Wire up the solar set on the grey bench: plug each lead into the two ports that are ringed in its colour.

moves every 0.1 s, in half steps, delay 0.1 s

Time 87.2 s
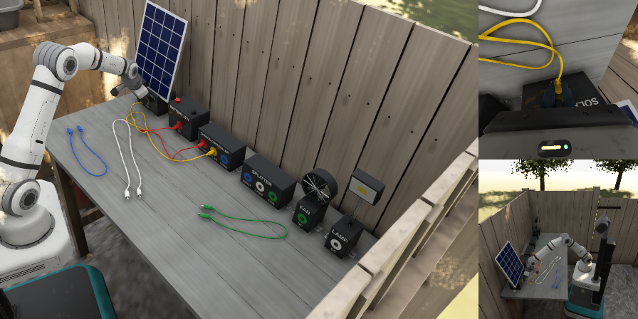C540 R422737612516589543431479569013e382641509

R499498497
hold
hold
R499498497498502499517
hold
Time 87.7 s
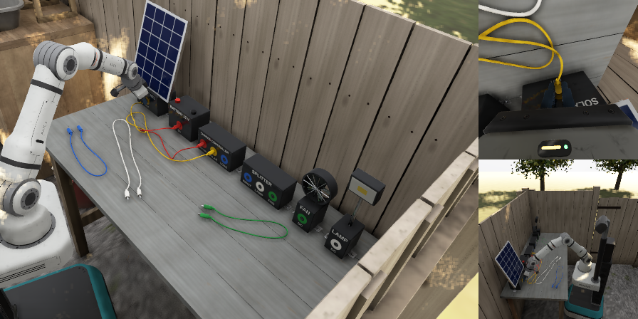C540 R422737612516588544431478569013e382640509

R499498497500500500500
hold
R500500500
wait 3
R494488495
R483476485
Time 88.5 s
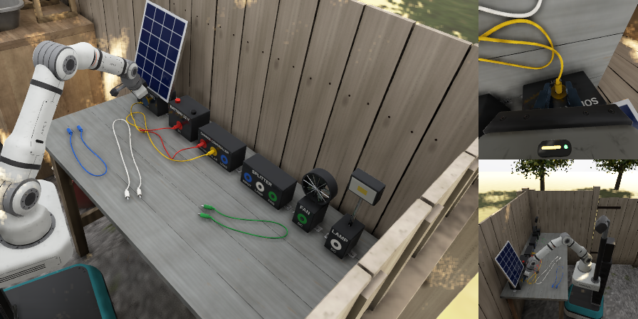C540 R422736611516588544431478569030e382640508

R466458466500496500500
R447448450498486499500
R427450436496462495500
R411460427495438493500
R404474424494422490500
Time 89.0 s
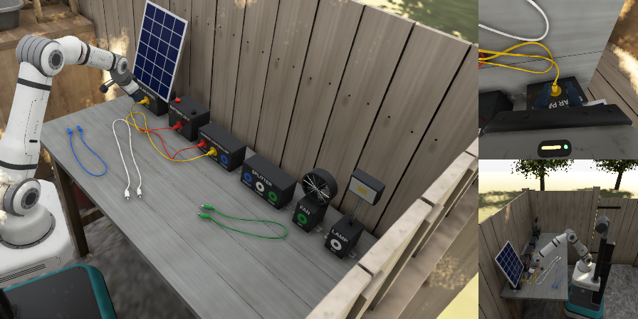C540 R409725600510589545419481555030e374628493

R403484423495416488500
R404496424497414487500
R404504424499414488500
R404512424501416489500
R409520428502418488500
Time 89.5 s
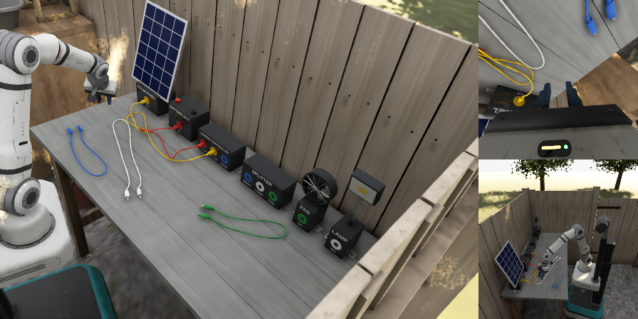C540 R386723582490590542401492493030e368622481

R422532437503432490500
R436540449503448495500
R458542465501468498500
R477538479501484498500
R489530490
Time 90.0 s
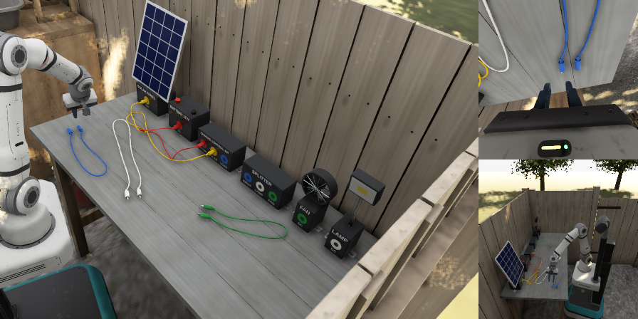C540 R367732567475591534418500442030e365620476

R495522497
R498512499
hold
R500500500
hold
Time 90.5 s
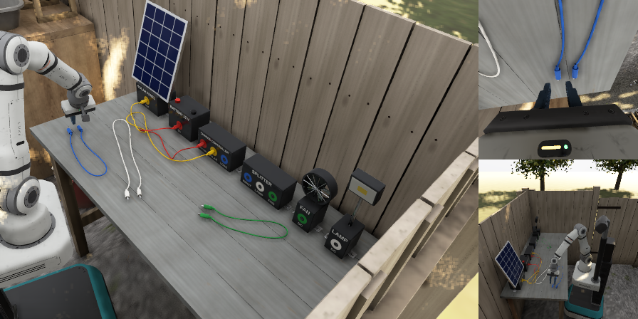C540 R366736566475591534419500441030e365621478

hold
R500510500
R500522500
R500534500
R500540500
R500534500
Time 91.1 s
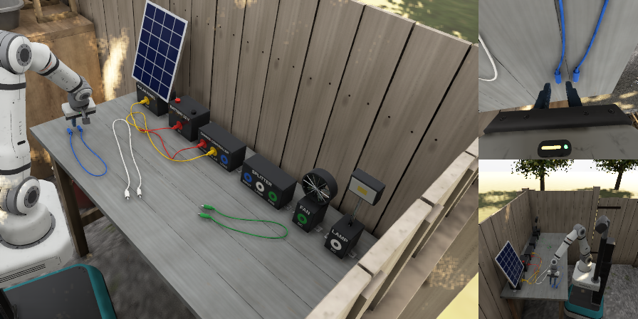C540 R366740566475591534419500441030e366622481

R500524500
R500512500
hold
hold
R500500500
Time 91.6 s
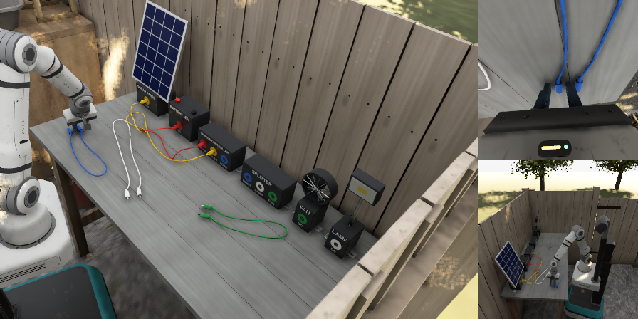C540 R366746567475591534419500441030e366623485

hold
hold
R500500500500500500470
hold
hold
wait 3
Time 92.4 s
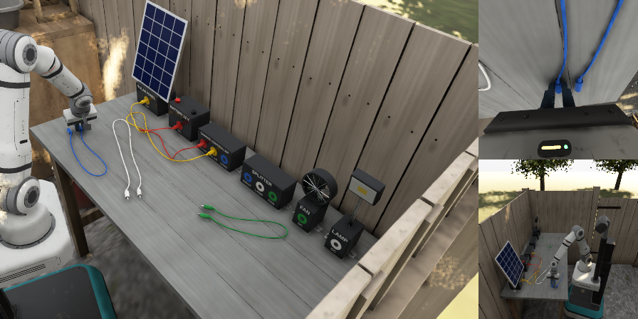C540 R366746567475591534419500441012e366623485

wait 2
R503486499
R509470496
R528450485
R554440474500504500500
R585442461501514498500
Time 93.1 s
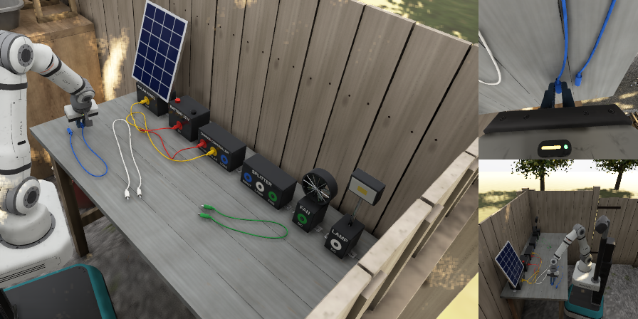C540 R370739565475591534419500441012e366622480

R606454451501522498500
R618466446502532496500
R625476445500542496500
R628484444501548494500
R629490443501550494500
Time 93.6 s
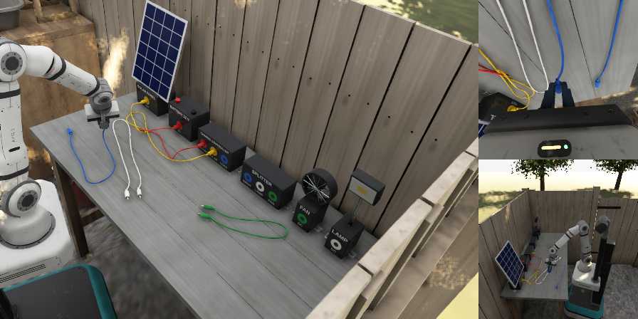C540 R398728551487590541406502465012e368618465

R630494441501550494500
R631496442499550493500
R631500442499550493500
R631500442499550493500
R632502440497550492500
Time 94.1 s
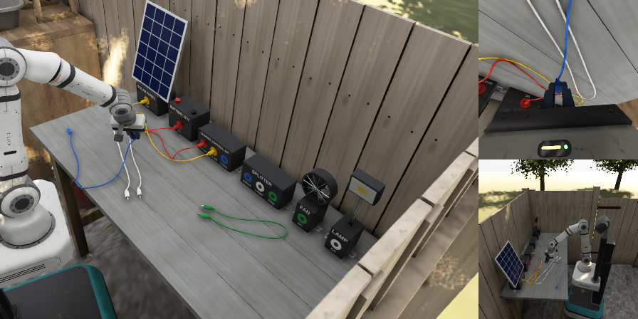C540 R435727534512590542401508513012e372617460

R630504439496550494500
R631504442496550494500
R631504442496550494500
R633504443496550494500
R632506444496548494500
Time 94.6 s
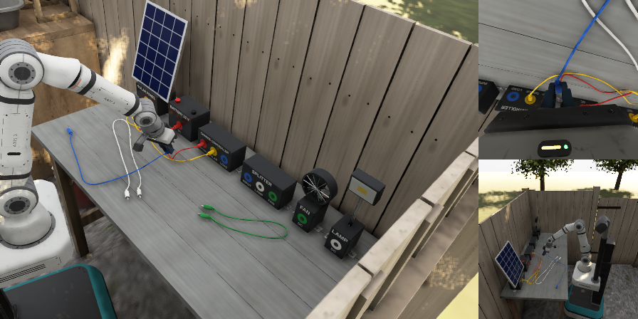C540 R469728518532590529416513553012e384620462

R632512449498538495500
R628518460497528496500
R607528488499518497500
R582536520
R557532534499502497500
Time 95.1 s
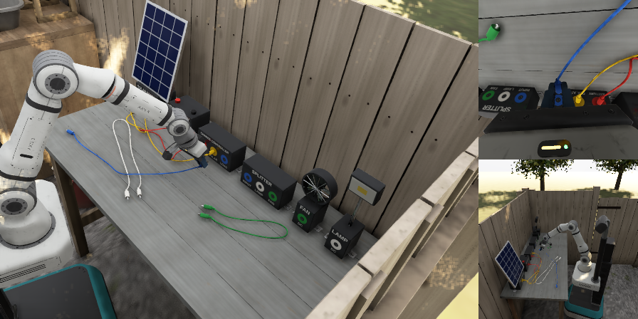C540 R496732510539590520430515570012e399626466

R541522534
R525510526
R516504517
R508502511
hold
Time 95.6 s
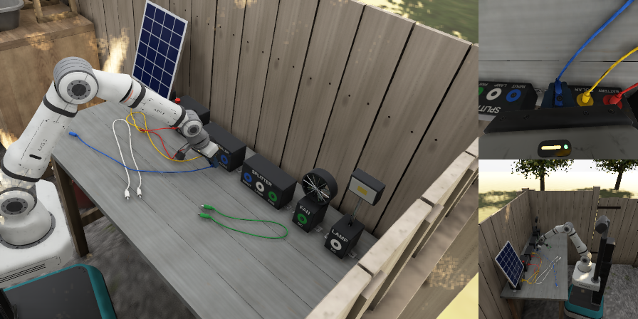C540 R504737517540590519431516570012e409633472

hold
R500498500
hold
hold
R512498508500502500500
R520498517
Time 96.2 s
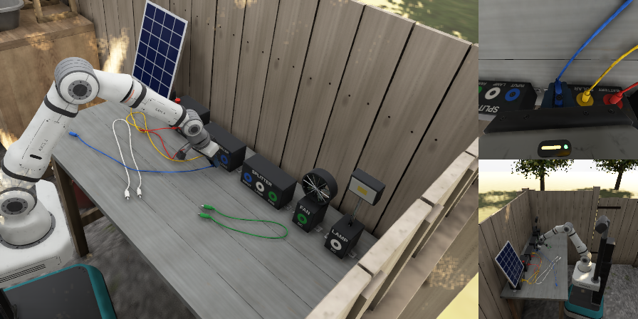C540 R504736517540589519431516570012e409633472

R521500520500502500500
R517500515
R513498514
R513498514
R515498514
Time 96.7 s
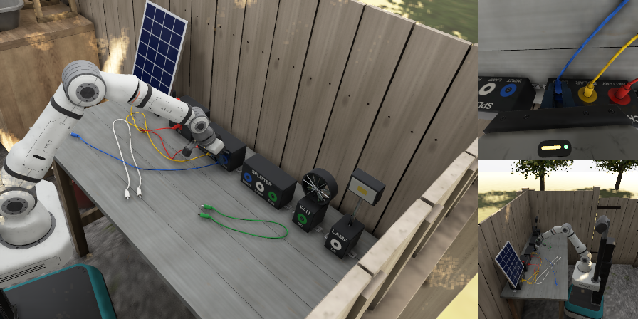C540 R509737521540590519431516571012e413636475

R517500515504500497500
R513500514
R512500511
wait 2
R504498505502500496500
R500498500
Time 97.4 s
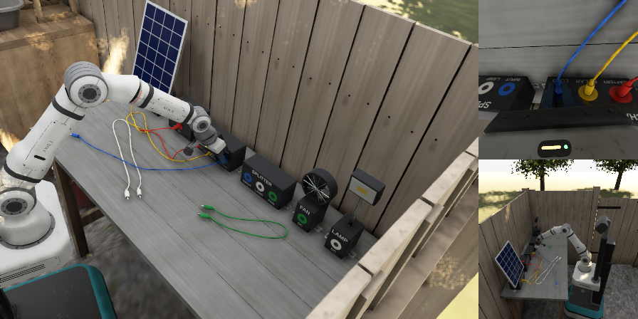C540 R510737522540590519431515571012e414637475

R499498497501500498500
hold
hold
R499498497500500500518
hold
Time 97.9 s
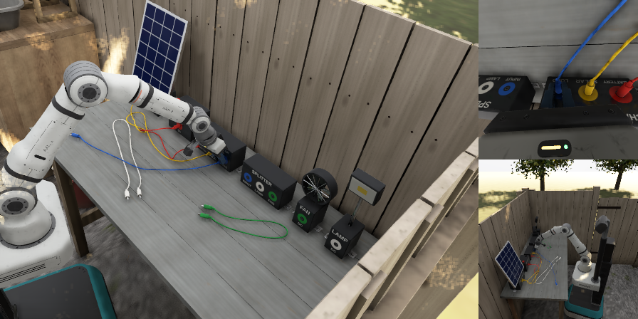C540 R510737522540589519431516571012e413637475

hold
R498498499
hold
hold
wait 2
R493490496
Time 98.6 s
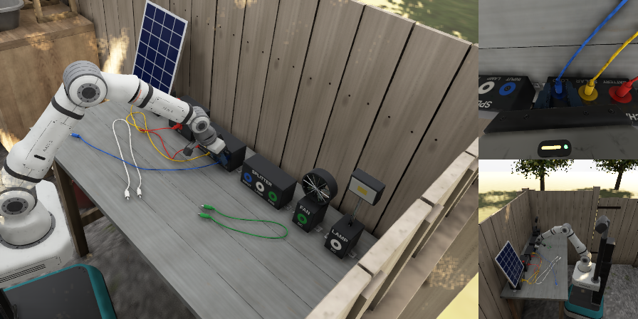C540 R510736522540589519431516571030e413636475

R482478491
R457464487
R429458488500496500500
R399458500500486500500
R381462513501474503500
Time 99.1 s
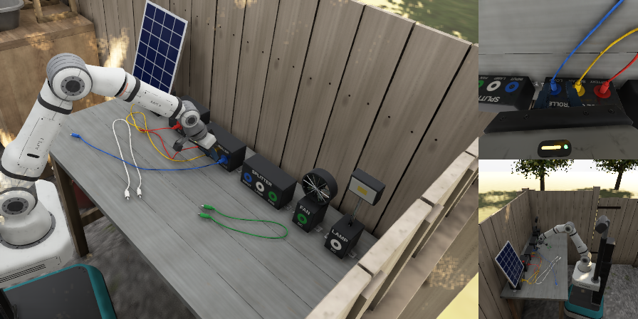C540 R496728520540589521429516568030e401628470

R371472523503458504500
R365482530502444505500
R364488533502436505500
R364492538502432505500
R364494538501430507500
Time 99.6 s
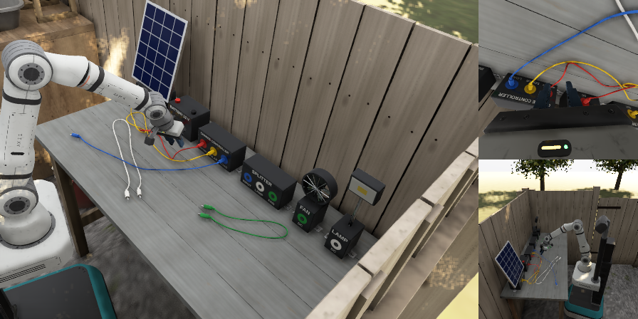C540 R461723528523590537405513528030e382620463

R363496539501430507500
R363498539501430507500
R362500537501430507500
R364502538499430506500
R364504538498430508500
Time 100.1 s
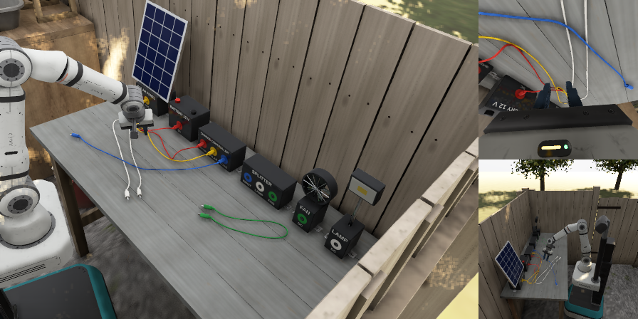C540 R430722537496591542404508473030e374618460

R364506536498430508500
R365508534497430505500
R365510534497430505500
R368512533497430505500
R373518532497440505500
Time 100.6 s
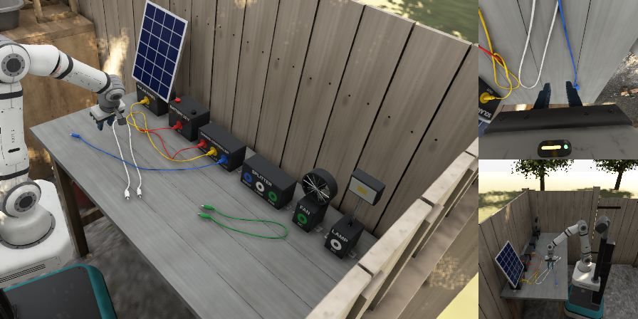C540 R391725547467591526442503418030e370618466

R381522531496452503500
R399526526496466503500
R421530522499478502500
R446530517
R465528511501496503500
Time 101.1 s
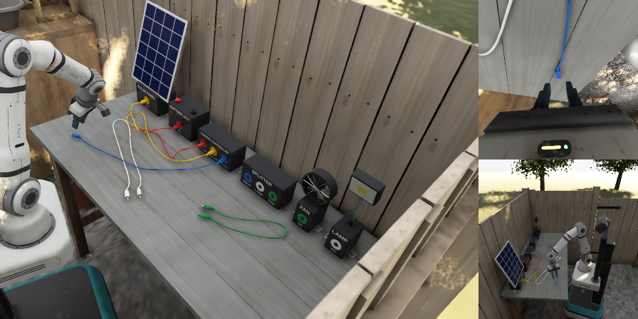C540 R369731553461591514466500406030e368620474

R481524506
R492518503
R497510501500500500500
hold
hold
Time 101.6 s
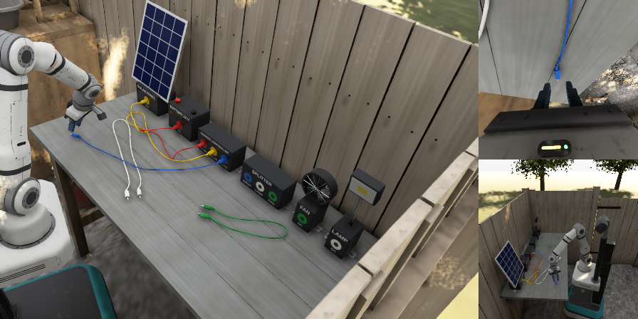C540 R365736555460591514467500406030e368621479

hold
R500510500
R499522502
R499536502
R499540502
R498536499
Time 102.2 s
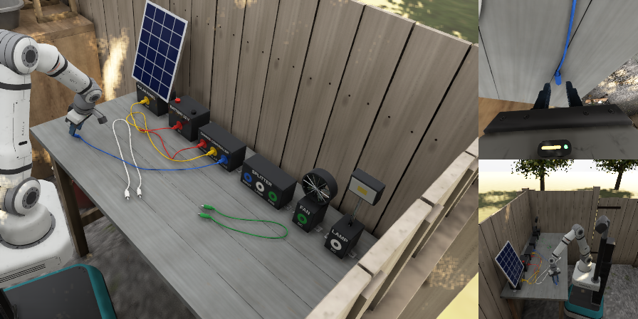C540 R365742555460591514467500406030e369623483

R500524500
R500512500
R500506500
hold
hold
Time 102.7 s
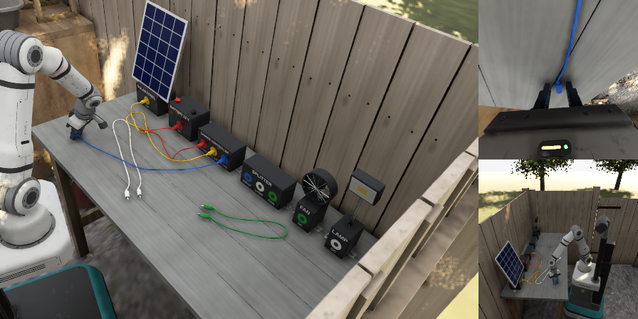C540 R365746555460591514467500406030e370624486

R500500500500500500470
hold
hold
hold
hold
hold
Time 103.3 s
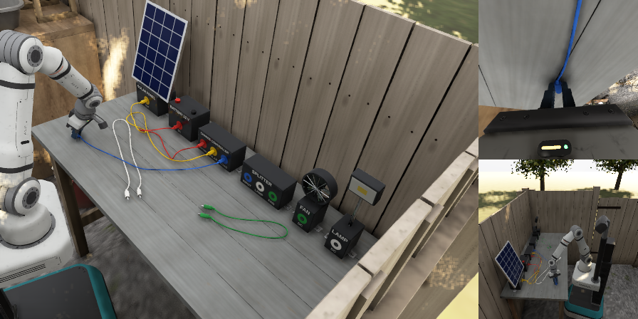C540 R365746555460591514467500406013e370624486

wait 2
R504486497
R510470494
R533450483
R562442471500504500500
R592444457501516498500
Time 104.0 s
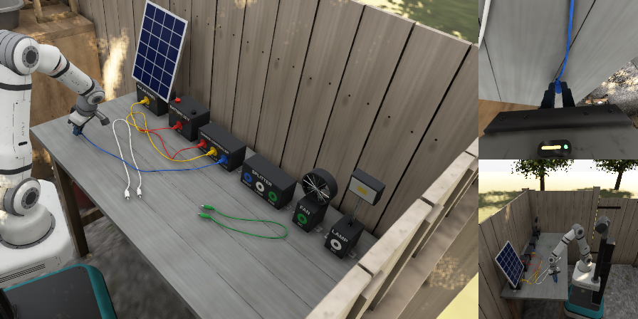C540 R372737552460590515466500406013e370621478

R612454448503528499500
R623468444504540497500
R629478445505550496500
R629484445505558494500
R632488444505562494500
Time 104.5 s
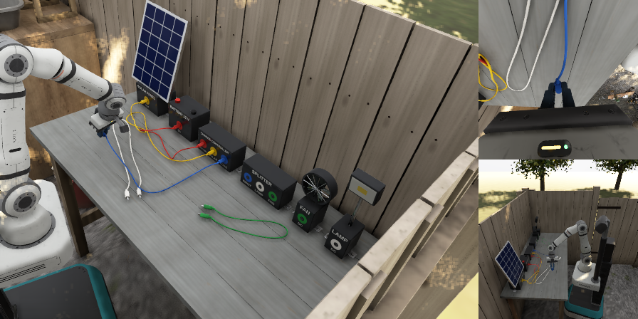C540 R400729539469590529438504421013e372618465

R635492444504564493500
R636496442502564492500
R636498442502564492500
R637498440502564492500
R638500438502564492500
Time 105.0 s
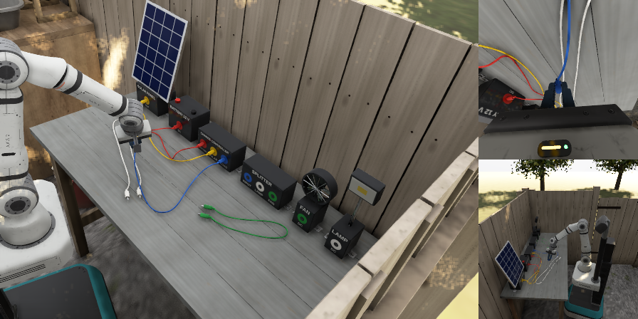C540 R434727523495590543406510467013e374617458

R638502438500564491500
R639502439498564490500
R640502437498564490500
R639502436498564490500
R639504436497564492500
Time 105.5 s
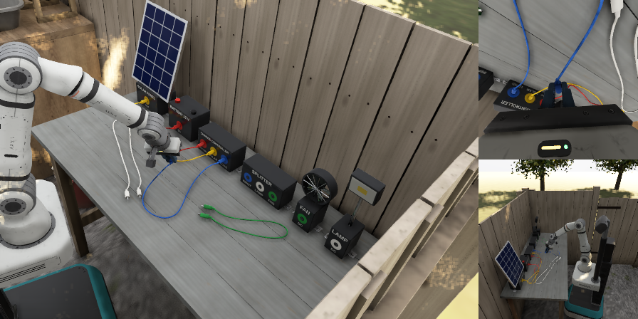C540 R473727504527589536405518527013e385620457

R639506436496562491500
R640506437495558493500
R639508444496548494500
R635514452496538494500
R617526477497524496500
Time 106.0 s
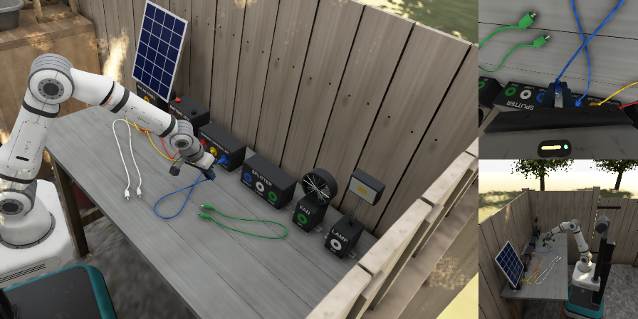C540 R508729488544588517428524565013e405628459

R595534508499512497500
R569532529
R547524535
R528512528
R517506520
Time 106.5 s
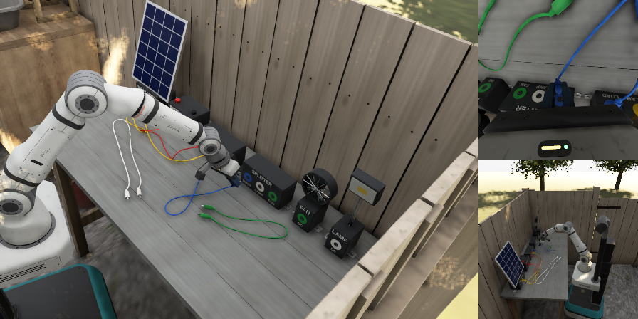C540 R525736493546588514432525569013e419638464

R508502511
R504500506
hold
hold
hold
R513500509500502500500
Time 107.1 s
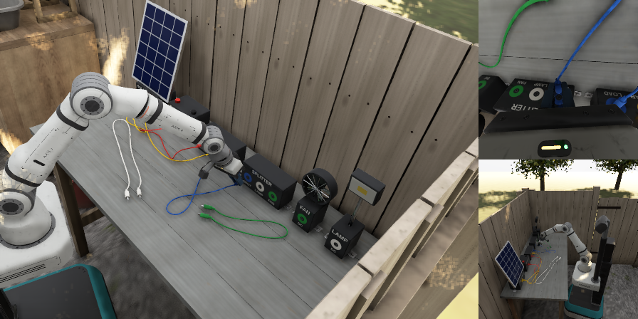C540 R526736495546588514432525569013e420639465

R524500519500504500500
R525502522
R516500517
R511498513
R513498514501500498500
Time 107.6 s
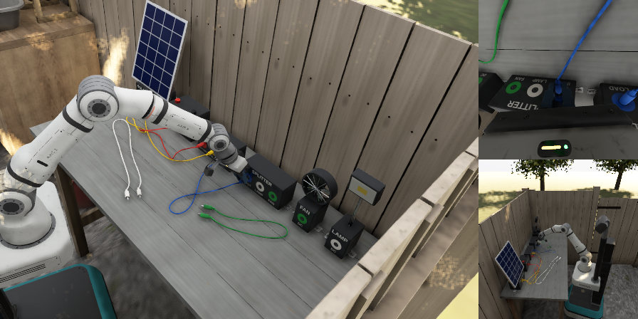C540 R530737498546588513433524570013e424642467

R517498515
R519500519
hold
R514500512
hold
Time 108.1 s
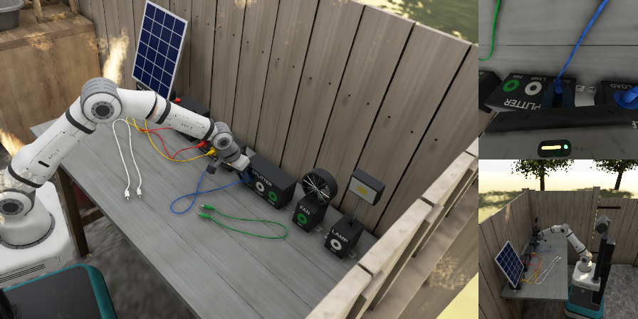C540 R532737500545589512433524570013e425644469

hold
R506498505
R500498500
hold
hold
R500496500500500500517
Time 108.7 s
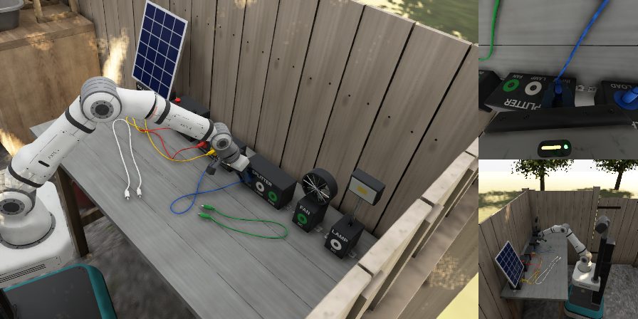C540 R532737500546588513433525570013e424643468

hold
hold
hold
hold
hold
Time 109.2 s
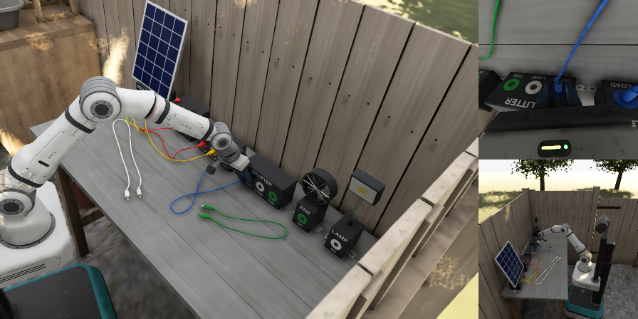C540 R532736500546588513433525570030e424643468

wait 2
R495490493
R485476486
R472456472
R457440457
R442428443499496502500
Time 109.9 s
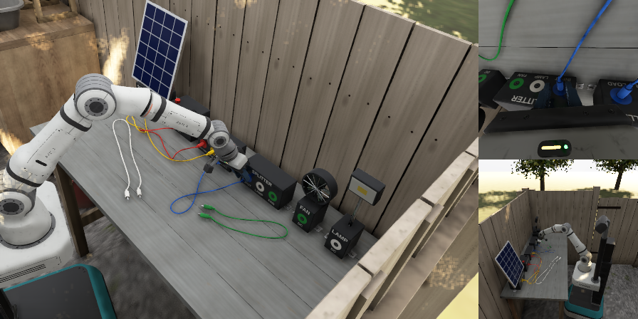C540 R529732497546588513433525570030e420639466

R427426433500492504500
R411438436501488507500
R397452451500486509500
R385468492500482509500
R379480530499480511500
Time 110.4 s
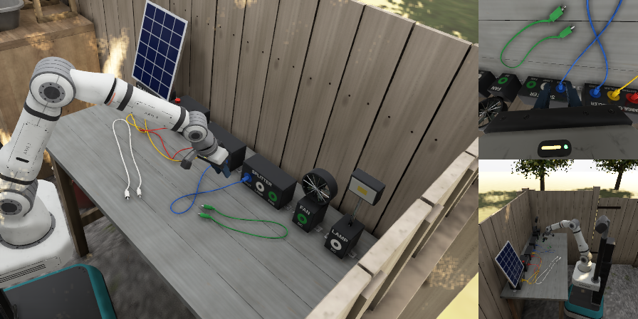C540 R506714482541590517426522564030e395623455

R377490556499480511500
R378494566499480511500
R380496571497478510500
R381496574496478512500
R385498576496478512500
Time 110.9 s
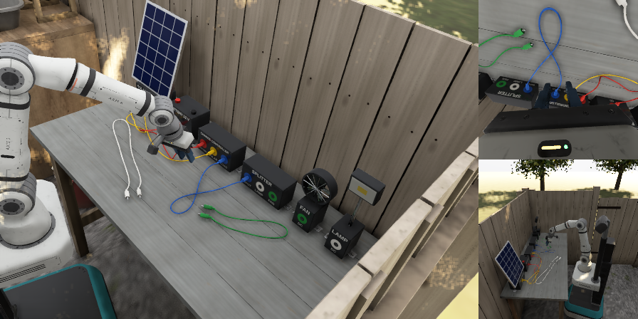C540 R475711497530593522414516549030e376617454

R386498576498478512500
R387498579499478511500
R385498578497478510500
R387498579496478512500
R389500580495478511500
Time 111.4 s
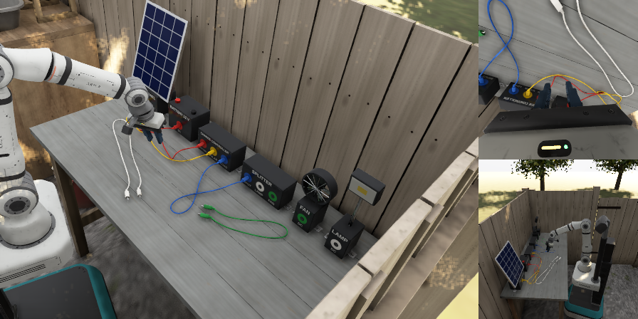C540 R445711517517595524405509531030e366616453

R391500581495478509500
R388500582495478509500
R390500583497480510500
R392500584497482510500
R393498582496486507500
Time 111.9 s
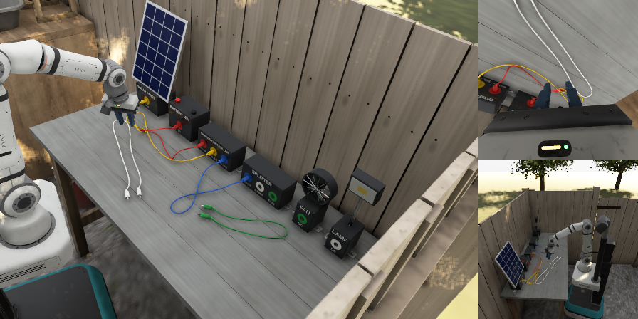C540 R420711536507597522401504515030e364616455

R398498580497490505500
R417500565498494504500
R441502548
R466500527
R483500516502498501500
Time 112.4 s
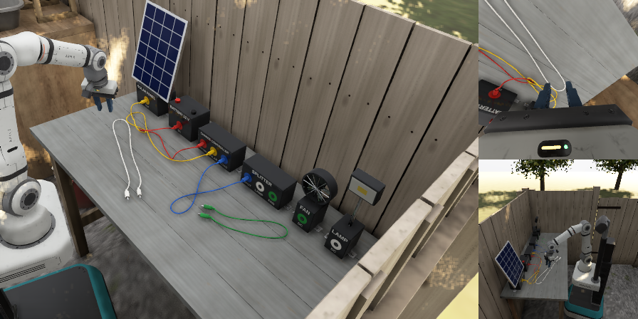C540 R397711555502598520400500507030e364617462

hold
hold
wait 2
B500500498
B500500492
B500500481
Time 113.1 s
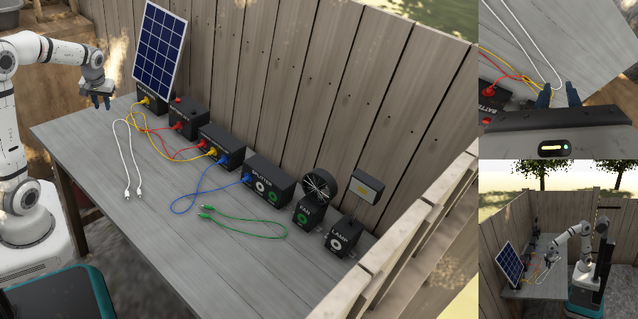C540 R395711556501598521400500506030e364617463

B500500468
B500500455
R503500499 B499500443
R503500499500502500500 B499500431
B499499420
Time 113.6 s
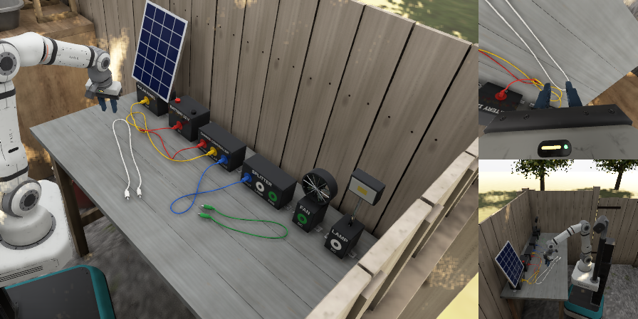C540 R406710551503598521401500515030e366617461

B500499409
R501500498 B500499401
B500499394
R501500498 B499499388
B499498382
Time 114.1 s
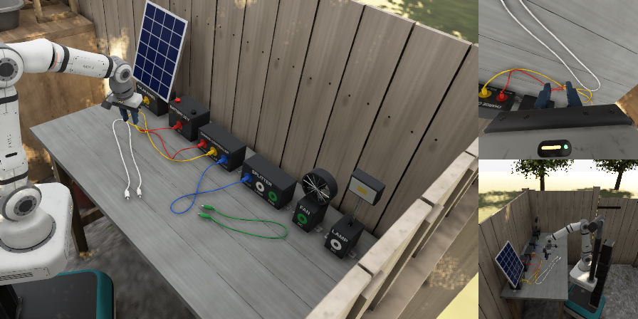C540 R428710536508598520407500536030e370617457

B500497378
B500497375
R503500499 B499498375
B499496375
B501494383
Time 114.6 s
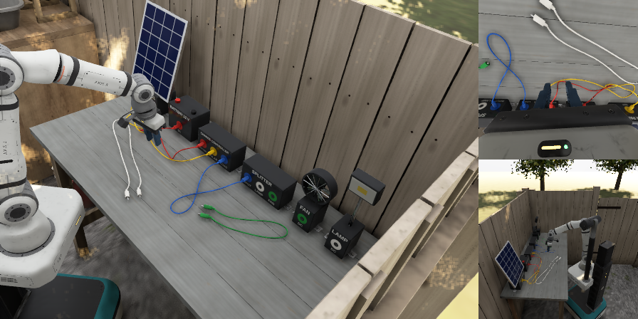C540 R454710505514598516424500564030e375617447

B498498392
B498495402
B499492413
B496494419
B497491428
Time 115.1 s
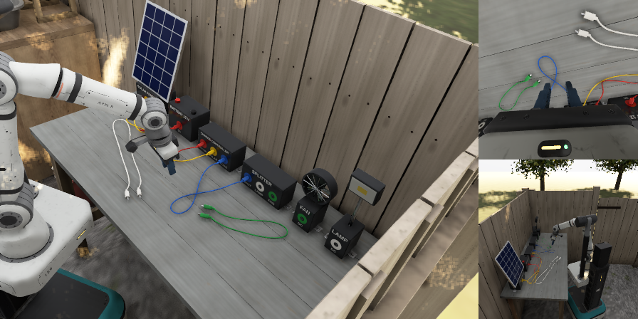C540 R469711473517598512444500583030e376617441

R500500496 B498490439
B496491448
B497489461
B496489473
B500489482
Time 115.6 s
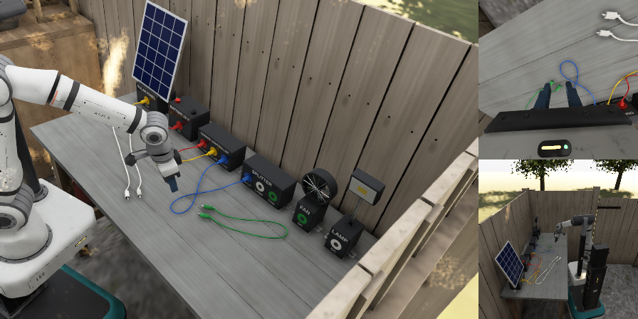C540 R473710457519598509456500590030e376617437

R498500504 B510488488
R503500499 B524489496
B534491511
B540493517
R498500499500498500500 B541494518
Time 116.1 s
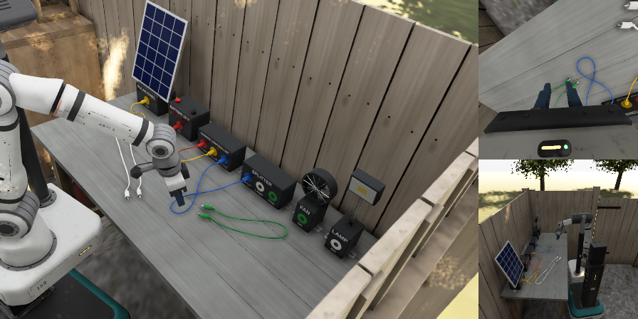C540 R481710445519598508461500592030e384617430

B537494518
B529494518
B518494519
hold
hold
